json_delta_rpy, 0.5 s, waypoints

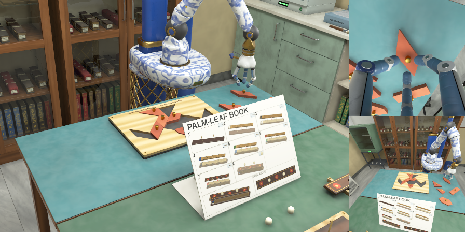R 373 204 67, 0 0 -100, 29 96 0, 32, tips 0 -24 146, 21 12 146, -21 12 147. Base. Camera 1627 -1029 849, -72 48 -50, 53 85 4

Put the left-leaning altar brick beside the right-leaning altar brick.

{"arm": {"position": {"x": 6.5, "y": 4.2, "z": -24.8}, "rotation": {"roll": 0.2, "pitch": -0.5, "yaw": 0.0}, "grip": 0.14, "thumb": {"thumb_x": 0.0, "thumb_y": 6.7, "thumb_z": 0.0}, "index": {"index_x": -5.7, "index_y": -3.1, "index_z": 0.1}, "middle": {"middle_x": 7.2, "middle_y": -4.7, "middle_z": 0.1}}, "base": {"forward": 0.0, "left": 0.3, "turn_left": 0.0}}
